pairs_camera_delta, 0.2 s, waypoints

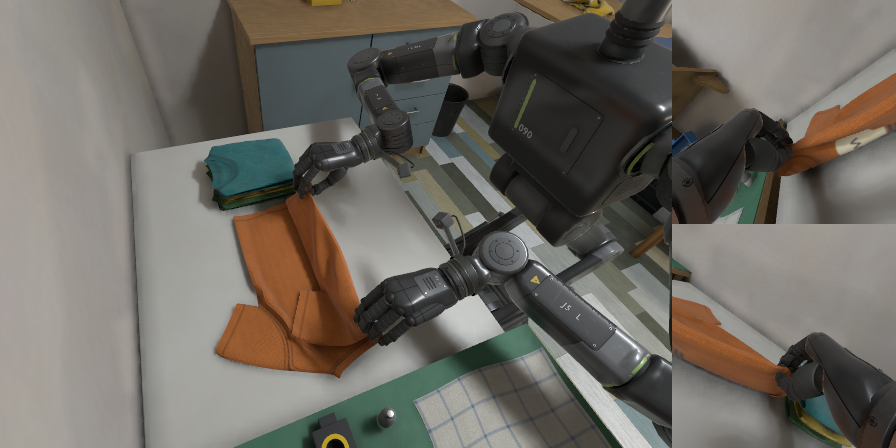R -62 -66 732, -59 66 47, -72 -16 -68, 0, tips 16 43 122, 21 58 125, 4 56 124, -13 53 121, -27 55 109. L 53 155 560, -58 66 47, 72 16 68, 0, tips 18 -48 122, 23 -61 127, 3 -54 125, -12 -50 122, -27 -52 109. Base. Camera 1364, 7 -64 -77

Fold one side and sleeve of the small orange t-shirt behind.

R: position x=+14 y=+5 z=+17 rotation rx=+0.3 ry=+0.3 rz=-0.2 thumb thumb_x=+1 thumb_y=+8 thumb_z=-3 index index_x=+0 index_y=-8 index_z=-3 middle middle_x=+0 middle_y=-2 middle_z=-1 ring ring_x=+0 ring_y=+0 ring_z=+0 little little_x=+0 little_y=+0 little_z=+0 | L: position x=+14 y=+5 z=+17 rotation rx=+0.0 ry=+0.1 rz=-0.1 thumb thumb_x=+0 thumb_y=-10 thumb_z=-4 index index_x=-2 index_y=+15 index_z=-5 middle middle_x=+1 middle_y=+3 middle_z=-2 ring ring_x=+0 ring_y=+0 ring_z=+0 little little_x=+0 little_y=+0 little_z=+0 | base forward=+0 left=+0 turn_left=+0.0
